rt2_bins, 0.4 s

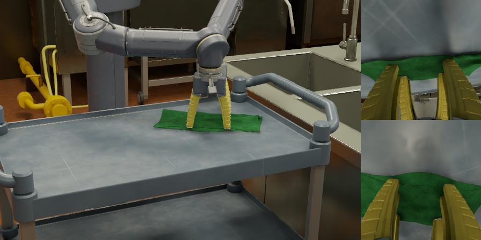R 709 -300 842, 0 0 -100, -84 -55 0, 84. L 671 -239 851, 29 -46 -84, 85 53 0, 84. Camera 1636 -1638 1466, -57 74 -35, 79 61 1

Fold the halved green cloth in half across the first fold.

0 128 128 129 128 127 128 92 128 128 128 128 128 128 92
